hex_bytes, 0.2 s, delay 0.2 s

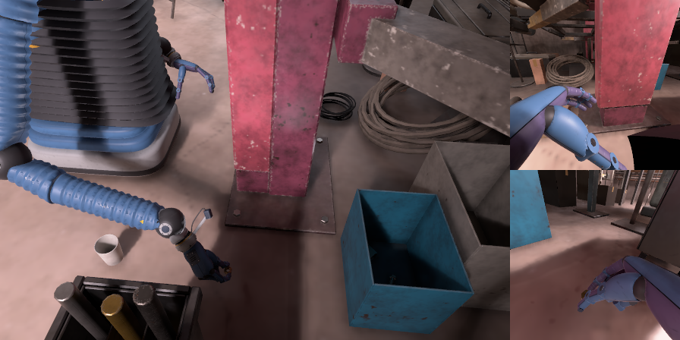R -87 950 497, 54 82 18, 26 4 -96, 11, tips 16 23 145, 15 59 142, 7 38 70, -9 36 58. L -245 745 1161, 20 69 -69, -98 16 -13, 116, tips 15 27 139, 23 -111 142, 6 -111 142, -11 -112 137. Camera 1011, 0 72 70, 100 0 0

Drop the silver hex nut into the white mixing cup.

6E273267879D81285FFFF80681180080E7FB7F98037F87F48008008007FF8007FF800800800000800800800800800800800800800800800800
